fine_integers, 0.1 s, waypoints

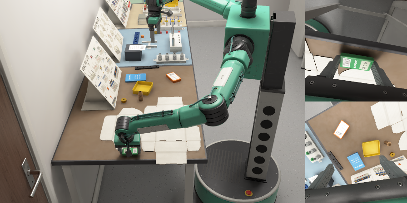R 539 2 319, 0 0 -100, 0 100 0, 110. L 499 629 27, 7 -30 -95, 97 25 -1, 74. Base. Camera 48 1633 1075, 25 -78 -58, -96 -28 -5
53866,164,31865,-12,-31401,22,11000,49946,62857,2667,17672,22808,-2838,7426,0,0,0

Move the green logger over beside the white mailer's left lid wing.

53917,160,31825,-10,-31406,12,11000,49998,62839,1597,17667,22815,-2801,9326,-1,63,2
